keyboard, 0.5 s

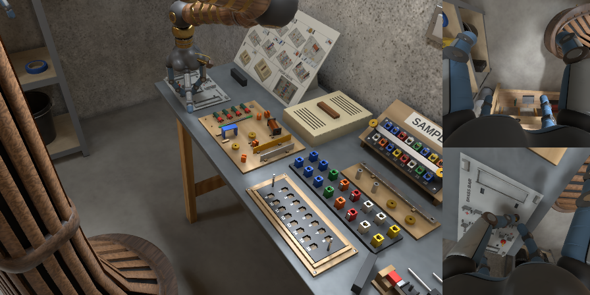R -123 747 1156, 0 100 0, -99 0 -13, 13, tips 0 -16 179, 146 0 158, 0 16 179, -142 0 161. L -839 512 1305, 0 100 0, 98 0 -21, 195, tips 0 110 179, 110 0 179, 0 -110 179, -110 0 179. Base. Camera 788, 0 66 75, 100 0 0

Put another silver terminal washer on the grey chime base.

R> d44 r38 s10 i1 e16 x1 middle 0 -1 0
